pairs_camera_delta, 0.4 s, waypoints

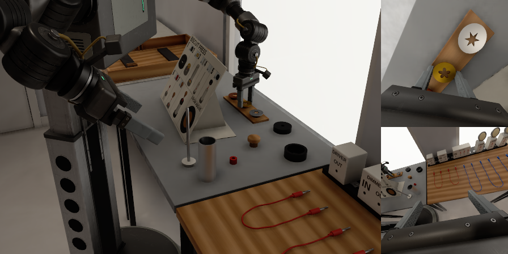R -81 -12 731, 68 43 59, 40 46 -79, 110. L 221 -101 1686, 2 88 47, -71 34 -61, 53. Base. Camera 748, -2 -88 -47

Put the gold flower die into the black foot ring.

R: position x=+0 y=+0 z=+0 | L: position x=+0 y=-8 z=-4 grip=-11 | base forward=+0 left=+0 turn_left=+0.0
